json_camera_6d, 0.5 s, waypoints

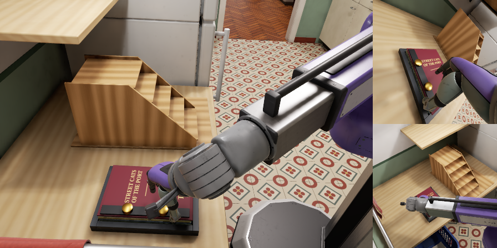R -52 172 582, -3 78 62, -56 -53 64, 43, tips 15 6 122, 15 92 122, 6 36 87, -9 32 78, -18 32 70. Base. Camera 576, 4 -79 -62
{"arm": {"position": [-0.052, 0.172, 0.582], "rotation": [-0.827, 0.326, -0.457, -0.561, -0.529, 0.637], "gripper": 0.043, "thumb": [0.015, 0.006, 0.122], "index": [0.015, 0.092, 0.122], "middle": [0.006, 0.036, 0.087], "ring": [-0.009, 0.032, 0.078], "little": [-0.018, 0.032, 0.070]}, "base": [0.000, 0.000, 0.000]}

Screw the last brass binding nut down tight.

{"arm": {"position": [-0.052, 0.173, 0.581], "rotation": [0.107, 0.620, -0.778, -0.993, 0.033, -0.111], "gripper": 0.025, "thumb": [0.015, 0.017, 0.122], "index": [0.015, 0.075, 0.123], "middle": [0.006, 0.036, 0.087], "ring": [-0.009, 0.031, 0.077], "little": [-0.018, 0.032, 0.070]}, "base": [0.001, 0.000, 0.000]}
